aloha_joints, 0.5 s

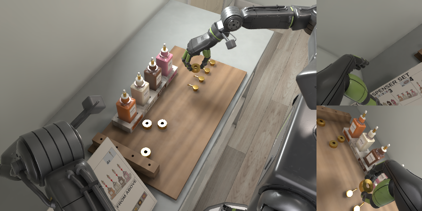R joints 90 80 -90 112 92 -53 -2, 450 -319 142, -1 1 -100, 83 55 -1, 29, tips 15 26 124, 24 70 126, 6 70 125, -10 41 57, -22 41 52. L joints -12 126 35 94 113 -70 25, 467 354 411, 0 0 -100, -100 0 0, 96, tips 15 12 123, 21 -106 124, 4 -106 125, -13 -107 122, -28 -104 102. Torso joints 440. Base. Camera 158 455 920, 32 -54 -78, -86 -51 -1
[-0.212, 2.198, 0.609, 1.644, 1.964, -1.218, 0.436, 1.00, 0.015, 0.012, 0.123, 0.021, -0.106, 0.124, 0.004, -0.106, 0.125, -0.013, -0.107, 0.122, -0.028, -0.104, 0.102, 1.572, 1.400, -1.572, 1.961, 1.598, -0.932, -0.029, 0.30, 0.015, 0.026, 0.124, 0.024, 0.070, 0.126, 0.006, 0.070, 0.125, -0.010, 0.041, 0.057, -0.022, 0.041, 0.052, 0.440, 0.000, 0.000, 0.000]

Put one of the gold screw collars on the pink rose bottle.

[-0.210, 2.198, 0.608, 1.645, 1.965, -1.218, 0.436, 1.00, 0.015, 0.012, 0.123, 0.021, -0.106, 0.124, 0.004, -0.106, 0.125, -0.013, -0.107, 0.122, -0.028, -0.104, 0.102, 1.661, 1.012, -1.444, 1.262, 2.057, -1.364, -0.896, 0.14, 0.016, 0.042, 0.120, 0.023, 0.063, 0.124, 0.006, 0.062, 0.123, -0.010, 0.042, 0.057, -0.021, 0.041, 0.052, 0.440, 0.000, 0.000, 0.000]
